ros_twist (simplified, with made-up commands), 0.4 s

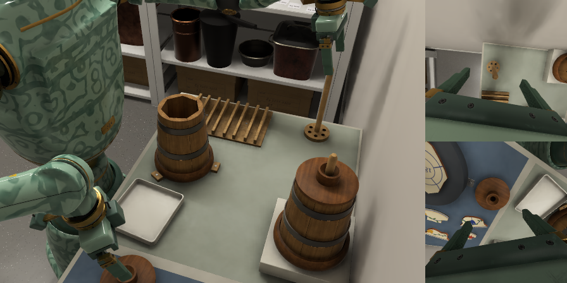R 390 -323 126, 18 17 -97, -65 76 1, 110. L 660 282 248, 26 -2 -97, -6 -100 1, 110. Base. Camera 713 -643 796, -28 67 -69, 93 38 0

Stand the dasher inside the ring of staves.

right_twist: {linear: {x: 0.000, y: 0.000, z: 0.000}, angular: {x: 0.00, y: 0.00, z: 0.00}}
right_gripper: {position: 0.110}
left_twist: {linear: {x: 0.011, y: 0.000, z: -0.113}, angular: {x: 0.00, y: -0.01, z: 0.00}}
left_gripper: {position: 0.061}
cmd_vel: {linear: {x: 0.000, y: 0.000}, angular: {z: 0.000}}
